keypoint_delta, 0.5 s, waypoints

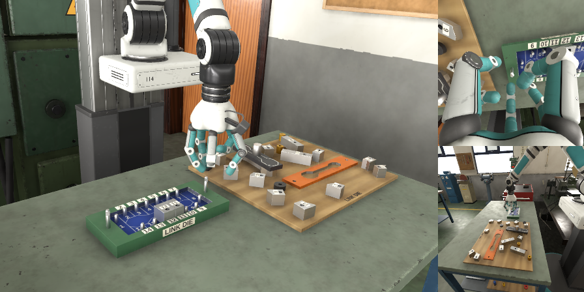R 5 358 795, 0 100 -1, -94 0 35, 39, tips 0 -41 146, 26 -8 108, 12 17 147, -12 16 147, -25 -9 108. Base. Camera 457, 2 36 93, 100 -6 0

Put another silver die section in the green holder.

R597500583488500554511499448i500500500m500500500r500500500l500500500 B500500500
